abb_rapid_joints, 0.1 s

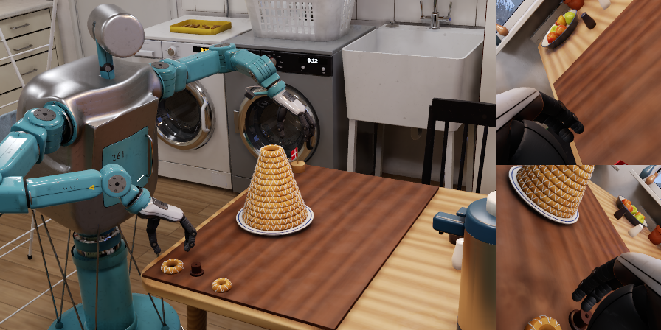R joints 83 74 -75 126 73 -50 14, 489 -242 71, 2 2 -100, 76 65 3, 54, tips 15 13 125, 21 84 126, 4 82 126. L joints 94 88 -74 126 65 -67 44, 497 386 136, 1 4 -100, -100 -3 -1, 67, tips 15 -6 124, 22 -87 125, 4 -88 125. Torso joints 165. Base. Camera 1425 -1375 881, -49 78 -39, 86 51 -5
T_ROB_R: MoveAbsJ [83.0,74.1,-74.9,125.9,72.6,-50.5,13.9], vmax, fine, tool0;
T_ROB_R: g_MoveTo 54.3;
T_ROB_R: Set_thumb [15.3,13.4,124.6];
T_ROB_R: Set_index [20.7,83.6,125.7];
T_ROB_R: Set_middle [3.9,81.9,125.6];
T_ROB_L: MoveAbsJ [94.0,87.6,-74.1,126.2,65.2,-67.3,43.9], vmax, fine, tool0;
T_ROB_L: g_MoveTo 66.9;
T_ROB_L: Set_thumb [14.6,-5.8,124.4];
T_ROB_L: Set_index [21.5,-87.4,125.4];
T_ROB_L: Set_middle [3.7,-87.9,125.3];
Set_torso [165.1];
Set_base [0.0,0.0,0.0];

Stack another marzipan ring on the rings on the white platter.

T_ROB_R: MoveAbsJ [80.9,74.1,-75.8,125.8,70.2,-48.5,14.3], vmax, fine, tool0;
T_ROB_R: g_MoveTo 57.8;
T_ROB_R: Set_thumb [15.2,10.9,124.5];
T_ROB_R: Set_index [20.7,84.1,125.8];
T_ROB_R: Set_middle [3.9,83.8,125.6];
T_ROB_L: g_MoveTo 67.3;
T_ROB_L: Set_thumb [14.6,-5.5,124.4];
T_ROB_L: Set_index [21.5,-87.6,125.4];
T_ROB_L: Set_middle [3.7,-88.1,125.3];
Set_base [0.2,0.1,0.0];
